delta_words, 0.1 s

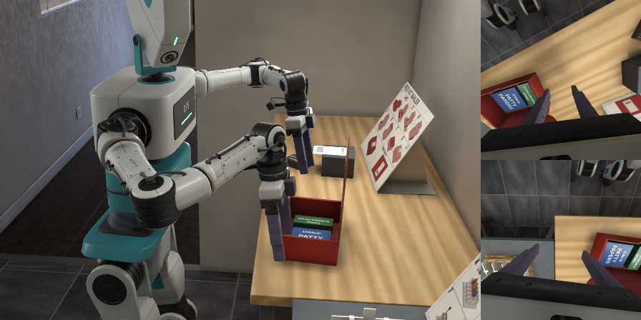R 104 698 1193, 16 99 -4, 22 0 98, 110. L 206 695 1639, 20 98 -7, 38 -1 93, 55. Base. Camera 830, 0 38 92, 100 -1 0

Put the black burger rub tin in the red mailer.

R tipaway 0 L left 2 up 7 away 52 cw 4
